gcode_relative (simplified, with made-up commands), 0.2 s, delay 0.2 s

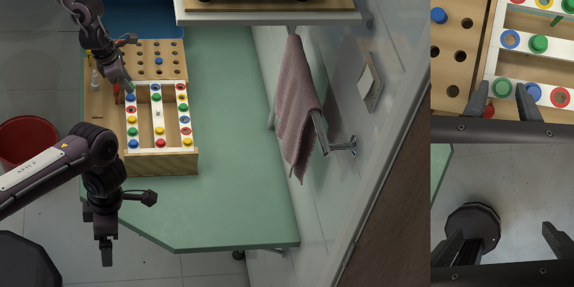R 419 -308 1063, 0 0 -100, 0 -100 0, 110. L 477 353 853, 44 5 -90, 11 -99 0, 37. Base. Camera 446 -1114 2317, 14 64 -76, 99 -10 9

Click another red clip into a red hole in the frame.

T1 G91 G1 X0.3 Y0.1 Z-0.1
T2 G91 G1 X-0.8 Y1.2 Z10.0 A0.0 B0.0 C0.0 S37.4
